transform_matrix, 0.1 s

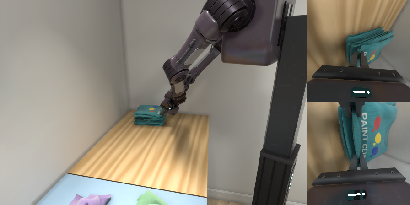R 644 -165 85, 56 25 -79, 67 43 61, 7. L 583 -69 85, 69 -4 -73, 67 44 60, 8. Base. Camera -218 869 610, 64 -69 -34, -74 -67 -3
right matrix: -0.490 0.669 0.559 0.644 0.868 0.431 0.245 -0.165 -0.077 0.605 -0.792 0.085; gripper: 0.007
left matrix: -0.293 0.666 0.686 0.583 0.898 0.438 -0.041 -0.069 -0.327 0.604 -0.727 0.085; gripper: 0.008
base: 0.000 0.000 0.000

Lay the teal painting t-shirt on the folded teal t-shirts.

right matrix: -0.491 0.672 0.554 0.643 0.868 0.434 0.243 -0.163 -0.077 0.600 -0.796 0.086; gripper: 0.005
left matrix: -0.296 0.672 0.679 0.582 0.898 0.439 -0.043 -0.067 -0.327 0.597 -0.733 0.085; gripper: 0.007
